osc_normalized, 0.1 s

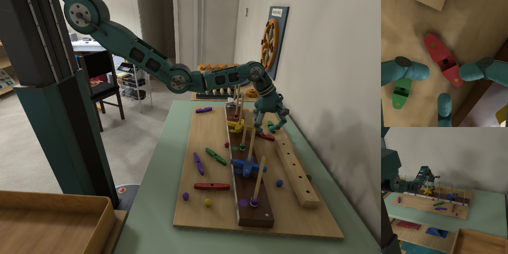R 685 42 41, 0 0 -100, -99 12 0, 40, tips 0 -29 137, 25 14 136, -25 14 136. Base. Camera 476 -694 476, -10 85 -51, 99 11 -1

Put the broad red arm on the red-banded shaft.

[0.000, 0.000, -0.026, 0.000, 0.000, 0.000, 0.45, 0.000, 0.000, 0.000, 0.000, 0.000, 0.000, 0.000, 0.000, 0.000, 0.000, 0.000, 0.000]
